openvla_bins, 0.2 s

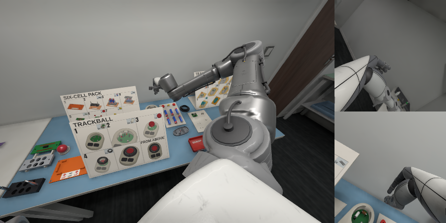R -85 -142 786, -23 48 85, -25 -87 43, 1, tips 16 38 134, 17 63 135, 7 47 81, -11 43 71. L -579 158 14, -94 -17 30, 34 -65 68, 104, tips 9 10 133, 25 -112 135, 6 -113 135, -11 -113 131. Base. Head -46 43. Camera 638, 0 -72 -69

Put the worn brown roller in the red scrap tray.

123 146 160 129 132 141 3 128 128 128 128 128 128 128 128 128 128 128 128 128 128 128 128 128 128 255 128 128 128 128 128 128 128 128 128 128 128 128 128 128 128 128 128
